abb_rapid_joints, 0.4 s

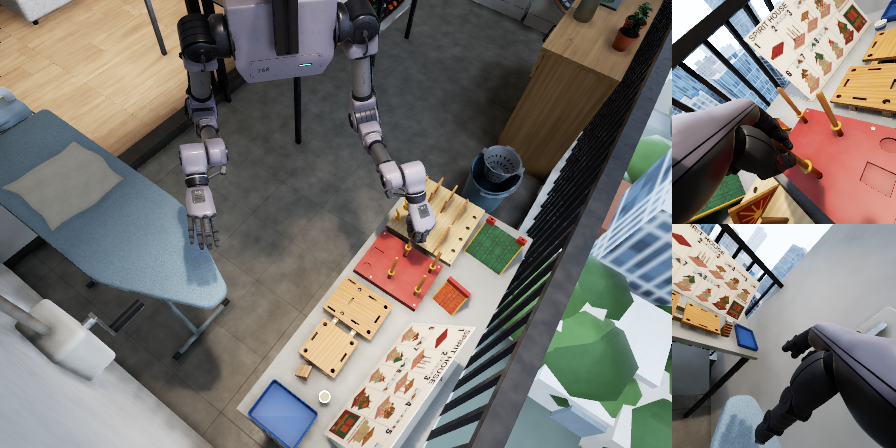R joints -20 8 135 0 -55 0, 418 -301 260, 39 -10 -91, 92 9 39, 96, tips 15 -12 123, 26 105 124, 5 106 125, -16 106 122, -40 102 103. L joints 3 7 101 0 -66 12, 503 323 141, 3 -1 -100, -99 -17 -2, 4, tips 18 -41 124, 22 -62 126, 5 -58 125, -11 -40 66, -27 -38 60. Torso joints 619. Base. Camera 1116 -177 1381, -49 18 -85, 26 96 6
T_ROB_R: MoveAbsJ [-20.1,8.1,135.0,-0.2,-54.8,0.5], vmax, fine, tool0;
T_ROB_R: g_MoveTo 96.0;
T_ROB_R: Set_thumb [15.0,-12.1,123.1];
T_ROB_R: Set_index [25.9,105.5,124.4];
T_ROB_R: Set_middle [5.0,106.4,125.3];
T_ROB_R: Set_ring [-16.1,106.2,121.7];
T_ROB_R: Set_little [-39.7,102.1,103.2];
T_ROB_L: MoveAbsJ [2.6,6.8,101.3,0.3,-66.0,12.1], vmax, fine, tool0;
T_ROB_L: g_MoveTo 3.9;
T_ROB_L: Set_thumb [17.9,-41.1,124.0];
T_ROB_L: Set_index [21.8,-61.9,125.7];
T_ROB_L: Set_middle [5.0,-58.1,124.6];
T_ROB_L: Set_ring [-11.3,-40.1,66.3];
T_ROB_L: Set_little [-27.0,-37.6,60.0];
Set_torso [618.9];
Set_base [0.0,0.0,0.0];

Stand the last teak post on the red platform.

T_ROB_R: MoveAbsJ [-20.2,8.2,135.0,-0.2,-54.8,0.6], vmax, fine, tool0;
T_ROB_R: Set_thumb [15.0,-12.0,123.1];
T_ROB_R: Set_index [25.9,105.4,124.4];
T_ROB_R: Set_middle [5.0,106.3,125.3];
T_ROB_R: Set_ring [-16.1,106.2,121.8];
T_ROB_R: Set_little [-39.7,102.0,103.2];
T_ROB_L: MoveAbsJ [2.1,6.4,101.4,-0.7,-65.3,12.0], vmax, fine, tool0;
T_ROB_L: g_MoveTo 0.0;
T_ROB_L: Set_thumb [18.4,-47.1,122.1];
T_ROB_L: Set_index [21.7,-58.9,125.1];
T_ROB_L: Set_middle [5.0,-55.8,123.7];
T_ROB_L: Set_ring [-11.3,-40.1,66.7];
T_ROB_L: Set_little [-27.1,-37.7,60.3];
